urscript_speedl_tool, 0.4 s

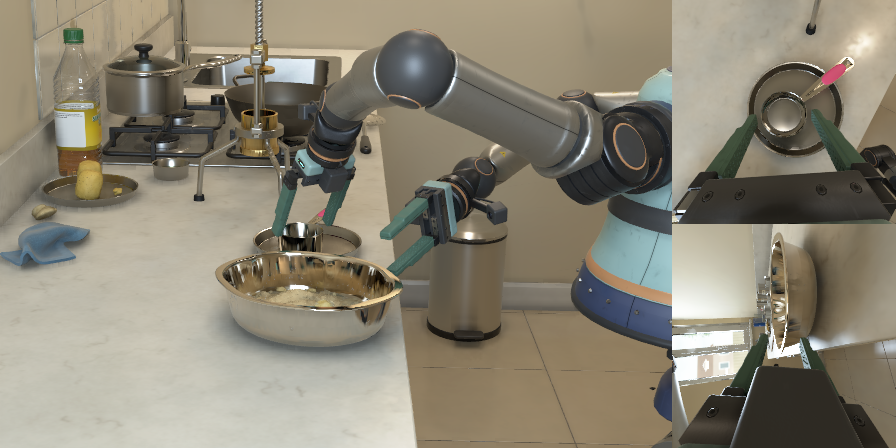R 87 499 1402, -57 23 -79, 19 97 15, 46. L -39 519 1582, -25 89 39, 83 -2 55, 80. Camera 1474, 1 31 95, 100 -2 0

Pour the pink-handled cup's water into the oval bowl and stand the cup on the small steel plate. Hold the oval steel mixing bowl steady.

speedl(in_tool([-0.004, -0.075, -0.105, -0.01, 0.00, 0.02]), a=5) # right
rq_move(108) # right
speedl(in_tool([0.037, 0.003, -0.153, 0.00, 0.00, 0.00]), a=5) # left
rq_move(0) # left
